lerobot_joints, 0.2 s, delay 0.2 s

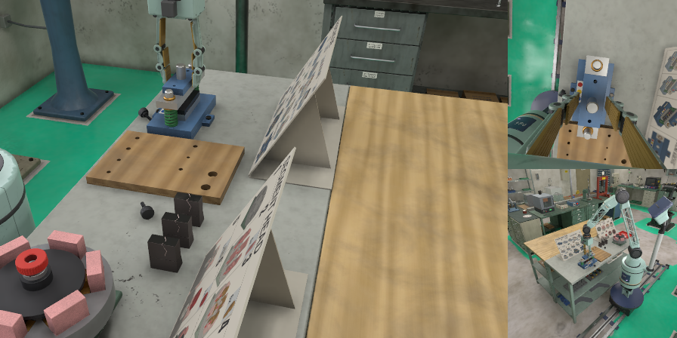R joints 45 16 124 0 39 -45, 424 -396 980, 0 0 -100, 1 -100 0, 68. Torso joints 15. Base. Camera -727 -860 1515, 81 18 -56, 24 -97 2
{"j1.pos": 45.1, "j2.pos": 16.4, "j3.pos": 124.3, "j4.pos": -0.1, "j5.pos": 39.5, "j6.pos": -45.4, "grip.pos": 39, "t1.pos": 14.5, "forward.pos": 0.0, "left.pos": 0.0, "turn_left.pos": 0.0}

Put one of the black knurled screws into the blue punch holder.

{"j1.pos": 45.1, "j2.pos": 14.7, "j3.pos": 122.7, "j4.pos": -0.1, "j5.pos": 42.7, "j6.pos": -45.4, "grip.pos": 39, "t1.pos": 14.6, "forward.pos": 0.0, "left.pos": 0.0, "turn_left.pos": 0.0}
